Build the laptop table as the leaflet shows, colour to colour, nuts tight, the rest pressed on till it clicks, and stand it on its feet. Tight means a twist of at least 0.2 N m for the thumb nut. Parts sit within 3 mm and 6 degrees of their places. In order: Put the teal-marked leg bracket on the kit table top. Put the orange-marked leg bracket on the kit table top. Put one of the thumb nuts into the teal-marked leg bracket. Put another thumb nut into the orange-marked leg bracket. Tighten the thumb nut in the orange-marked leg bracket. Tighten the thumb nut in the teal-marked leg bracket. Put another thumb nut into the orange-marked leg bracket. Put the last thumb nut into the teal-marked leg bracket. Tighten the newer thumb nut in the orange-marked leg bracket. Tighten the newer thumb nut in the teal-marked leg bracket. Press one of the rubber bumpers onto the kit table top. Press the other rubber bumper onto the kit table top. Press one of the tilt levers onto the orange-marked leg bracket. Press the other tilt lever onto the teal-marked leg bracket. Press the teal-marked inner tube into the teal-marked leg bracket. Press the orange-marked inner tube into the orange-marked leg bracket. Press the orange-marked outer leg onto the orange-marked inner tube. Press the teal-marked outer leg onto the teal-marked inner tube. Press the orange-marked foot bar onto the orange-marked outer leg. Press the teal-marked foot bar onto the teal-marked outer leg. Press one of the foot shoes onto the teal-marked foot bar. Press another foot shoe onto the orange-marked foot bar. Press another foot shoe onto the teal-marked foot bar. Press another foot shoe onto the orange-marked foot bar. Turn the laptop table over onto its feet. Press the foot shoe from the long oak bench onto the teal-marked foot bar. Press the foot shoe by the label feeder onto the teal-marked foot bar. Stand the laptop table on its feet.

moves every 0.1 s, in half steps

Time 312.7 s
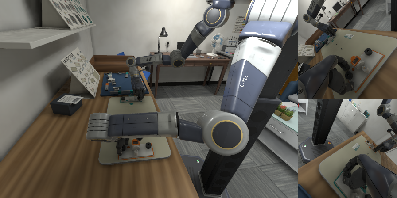C530 R491618450500600500541500409014t514532624i523558624m506566626r491540562l479539556e551554472 L479618344500600500485500401043t515482624i523424625m506424625r490460566l479461560e546556307

Rt505523491m500484493l500500498
Rt505524491i499492497m500483493r499500497l500500498
R501498498l500500498
hold
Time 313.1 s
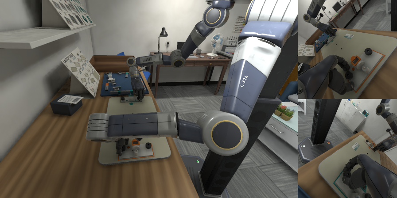C530 R491618450500600500541500409013t514532624i524557624m507565626r490540559l479540553e551555472 L479618344500600500485500401043t515482624i523424625m506424625r490460566l479461560e546556307

Rt503518494i498494498m498487495r500501499l500500499
Rt501506498i499498499m499496498r500501500
Rt500499500i500501500m500501500r500500501l500500501
Rt500498500i500502500m501502500
Rt500497500i500503500m501503500
Rt500497500i500504500m500504500
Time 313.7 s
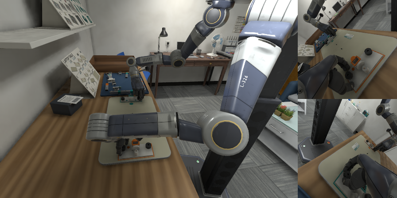C530 R491618450500600500541500409020t514529624i524560624m507568626r490540559l478540554e551555472 L479618344500600500485500401043t515482624i523424625m506424625r490460566l479461560e546556307

Rt501490500i501514501m500509500r500500502l501500502
Ri500516500m499505499r500499503
Rt501494500i500510500l500500502
Ri499502500r500500502l500500502
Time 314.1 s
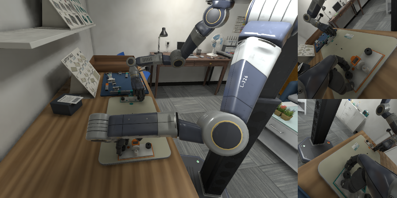C530 R491618450500600500541500409039t515520624i524575625m506574625r490539562l478540556e551554472 L479618344500600500485500401043t515482624i523424625m506424625r490460566l479461560e546556307

R502498501500494500500r500500502
R498492499500462500500r500500502l500500502
R496488495500428500500r500500502
R496496495502416501500l500500502
